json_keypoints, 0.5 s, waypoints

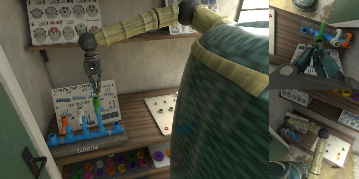R 577 335 361, -1 0 -100, 3 100 0, 6. Base. Camera -141 310 722, 85 -21 -48, -26 -97 -4
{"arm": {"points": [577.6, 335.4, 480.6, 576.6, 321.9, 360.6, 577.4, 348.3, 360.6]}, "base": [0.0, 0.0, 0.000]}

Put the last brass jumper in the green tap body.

{"arm": {"points": [575.1, 350.5, 477.5, 575.2, 340.9, 357.5, 575.6, 360.9, 357.6]}}
